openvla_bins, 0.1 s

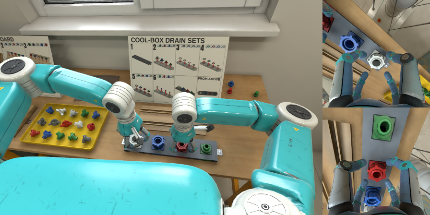R 80 135 639, 8 62 78, -72 58 -39, 62, tips 0 -37 123, 38 0 123, 0 39 123, -38 0 123. L -96 109 623, 8 63 78, -25 77 -59, 61, tips 0 37 124, 37 0 123, 0 -37 123, -37 0 123. Base. Camera 630, -8 -62 -78

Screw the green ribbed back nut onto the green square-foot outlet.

128 124 123 128 126 126 134 128 128 128 128 128 128 128 128 128 128 128 128 131 128 128 125 102 96 125 128 128 128 128 128 128 128 128 128 128 128 128 128 128 128
